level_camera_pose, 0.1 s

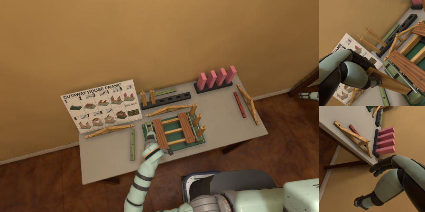R 855 980 500, 11 92 37, -96 1 28, 61, tips 13 3 104, 18 76 105, 3 76 105. L -50 920 235, -1 100 2, 21 3 -98, 8, tips 13 -31 105, 18 -52 106, 3 -51 106. Base. Camera 1175, -2 91 42, 100 2 0
R714745375511592537404501528061t500500500i500500500m500500500 L488730309499600502521503402008t500500500i500500500m500500500 B500500500

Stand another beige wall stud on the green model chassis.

L488731309499600502521503402000t501480492i499513496m500509496
